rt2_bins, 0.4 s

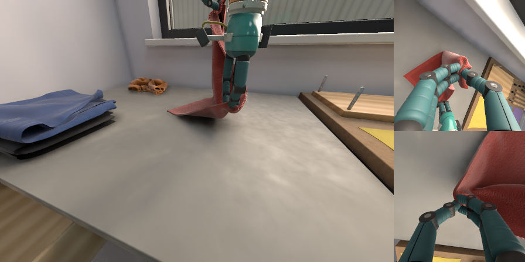R 489 17 883, 3 2 -100, 97 23 3, 0, tips 0 -5 145, 12 2 146, -12 3 145. L 675 92 1095, 44 -26 -86, 30 -86 41, 0, tips 0 11 146, 12 -6 146, -12 -6 147. Base. Head 14 32. Camera 189 22 980, 83 21 -52, 25 -97 0

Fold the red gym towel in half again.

0 125 123 132 128 128 147 255 128 128 128 128 128 128 128 128 128 128 134 128 126 132 134 255 128 128 128 128 128 128 128 128 128 128 128 128 128 128
